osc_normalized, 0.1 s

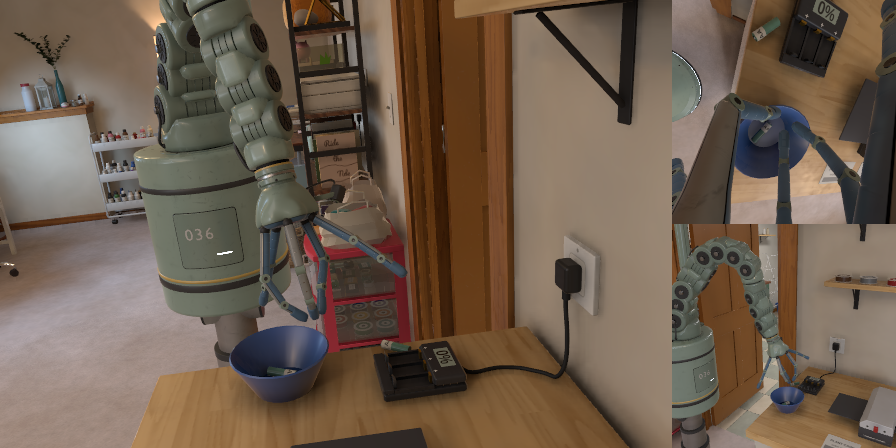R 449 196 109, 31 15 -94, 79 -59 17, 21, tips 0 -17 192, 138 -45 166, 10 14 191, -10 14 192, -138 -45 166. Camera 1218 211 488, -95 4 -31, 8 99 -11

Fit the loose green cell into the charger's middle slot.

[-0.025, 0.100, 0.005, 0.044, -0.028, -0.006, 0.77, 0.000, 0.000, 0.000, 0.000, 0.000, 0.000, 0.000, 0.000, 0.000, 0.000, 0.000, 0.000, 0.000, 0.000, 0.000]
